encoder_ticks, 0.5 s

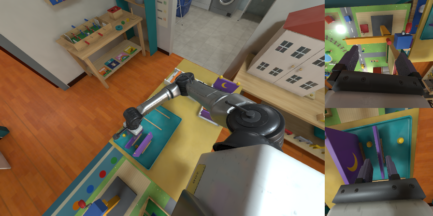R joints 49 36 -78 110 -119 70 -19, 421 -73 135, 1 34 -94, 100 -2 0, 35. L joints 11 78 -10 134 -99 94 29, 349 383 329, 8 -5 -100, -28 -96 2, 94. Torso joints 428. Base. Head -57 64. Camera 194 -51 796, 24 -36 -90, -84 -55 0
2611,2458,1161,3301,699,2844,1833,35,2179,2934,1938,3571,924,3121,2379,94,428,0,0,2048,1401,2781

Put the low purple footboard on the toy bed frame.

2571,2416,1141,3219,661,2792,1812,35,2178,2934,1938,3571,924,3121,2379,94,428,0,0,2048,1402,2781
